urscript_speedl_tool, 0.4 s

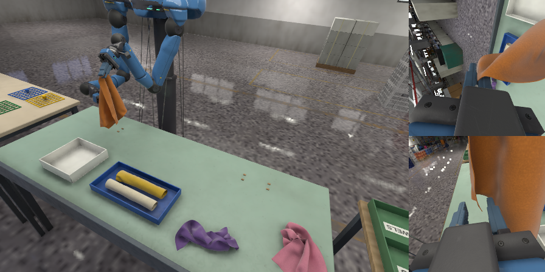R -486 566 1065, 89 17 -42, -43 0 -90, 38. L -470 358 961, -15 54 -83, 35 81 47, 6. Base. Camera 824, 5 58 81, 100 -8 0

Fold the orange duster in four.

speedl(in_tool([0.000, 0.000, 0.000, 0.00, 0.00, 0.00]), a=5) # right
rq_move(153) # right
speedl(in_tool([0.000, 0.000, 0.000, 0.00, 0.00, 0.00]), a=5) # left
rq_move(255) # left
set_base([0.000, 0.000, 0.000])
